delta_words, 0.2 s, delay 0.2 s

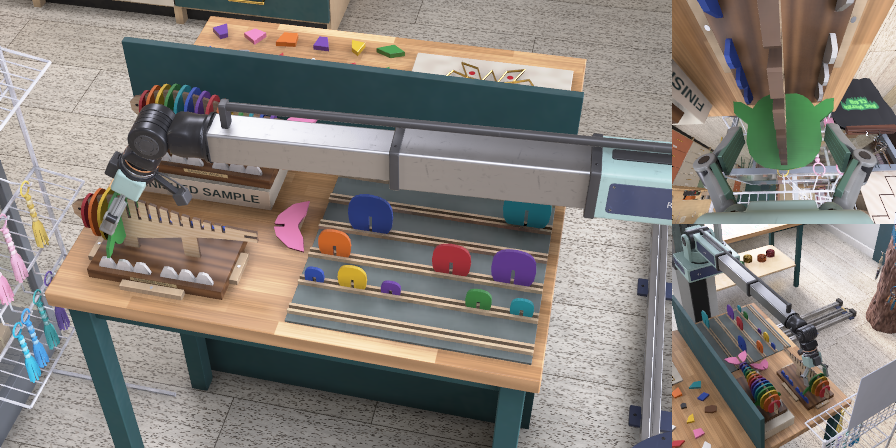R -442 1280 1343, -44 89 11, -25 0 -97, 96. Base. Camera 1384, -3 70 71, 100 4 0

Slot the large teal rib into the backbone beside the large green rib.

R right 41 up 59 away 16 cw 7 B500500500
